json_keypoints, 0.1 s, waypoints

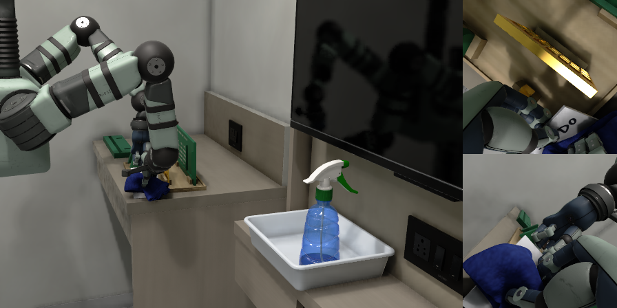R 397 -20 52, 8 49 -87, 19 85 50, 9, tips 23 18 105, 19 42 105, 3 38 105, -10 38 102. L 408 25 65, -22 -71 -67, -6 -67 74, 0, tips 13 -34 105, 21 -44 106, 5 -45 106, -8 -36 47. Base. Camera -69 -1418 507, 45 86 -25, 89 -46 2
{"right": {"points": [387.1, -79.6, 156.0, 394.4, -32.8, 44.8, 399.9, -8.0, 59.5], "thumb": [22.6, 17.8, 105.2], "index": [18.7, 41.9, 105.5], "middle": [2.6, 37.6, 105.1], "ring": [-10.4, 38.0, 101.9]}, "left": {"points": [433.5, 111.0, 144.8, 407.0, 18.7, 72.2, 408.3, 32.1, 57.4], "thumb": [13.3, -33.6, 105.1], "index": [20.8, -44.0, 105.8], "middle": [5.1, -45.4, 105.7], "ring": [-8.5, -36.3, 47.2]}, "base": [0.0, 0.0, 0.000]}

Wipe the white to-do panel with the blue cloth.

{"right": {"points": [387.1, -79.6, 151.8, 395.3, -28.9, 42.9, 399.3, -11.7, 53.1], "thumb": [15.4, 44.0, 97.3], "index": [15.6, 27.3, 99.1], "middle": [4.2, 32.4, 101.5], "ring": [-10.3, 38.2, 101.8]}, "left": {"points": [433.7, 110.8, 144.9, 407.2, 18.4, 72.3, 408.5, 31.9, 57.5], "thumb": [15.6, -44.8, 100.9], "index": [18.3, -37.4, 103.7], "middle": [5.1, -39.8, 103.2], "ring": [-8.4, -35.4, 47.2]}, "base": [0.0, 0.1, 0.000]}
